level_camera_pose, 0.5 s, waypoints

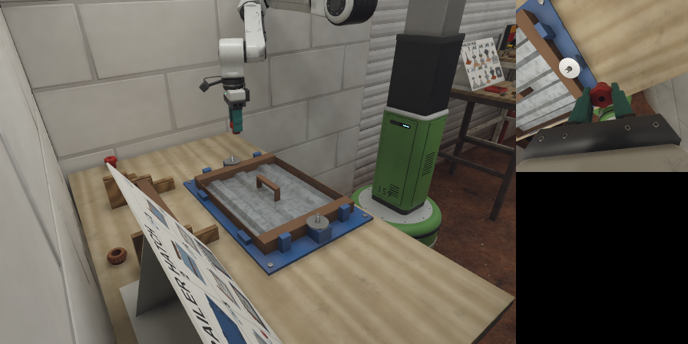R -84 361 987, 0 100 0, -30 0 96, 35. Base. Camera 493, -2 48 88, 100 4 0
R479590497500600500470500596035 B500500500

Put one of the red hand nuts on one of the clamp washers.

R476598477500600500452500588000
